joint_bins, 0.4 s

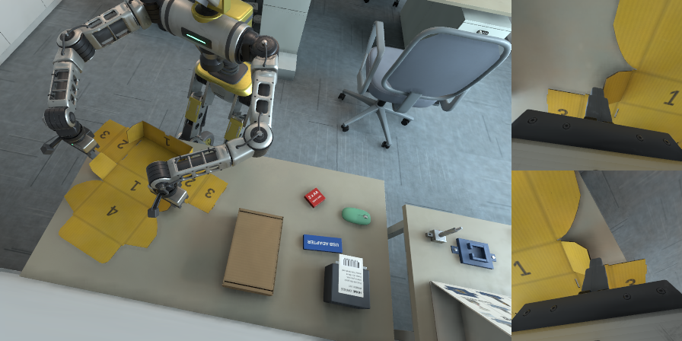R joints 77 28 -83 68 78 -87 39, 549 -179 55, 0 -2 -100, 1 -100 2, 0. L joints 75 29 -80 70 77 -88 41, 544 180 54, 0 1 -100, 2 -100 -1, 0. Torso joints 338. Base. Camera 727 512 916, -45 -16 -88, -49 87 9

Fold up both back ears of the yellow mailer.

127 140 130 132 128 128 119 1 127 140 130 133 128 128 120 0 128 128 128 128
